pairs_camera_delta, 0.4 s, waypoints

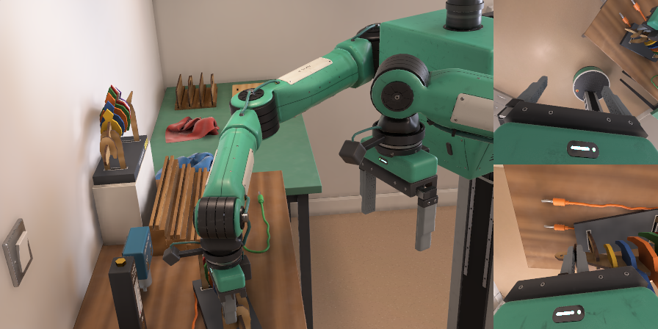R -32 278 1150, 7 90 43, -27 -40 88, 5. L 215 84 903, 7 90 44, -47 -36 81, 110. Camera 852, -7 -90 -43

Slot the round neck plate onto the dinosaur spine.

R: position x=+0 y=+0 z=+0 rotation rx=-0.4 ry=+0.1 rz=-0.1 grip=+15 | L: position x=+0 y=+0 z=+0
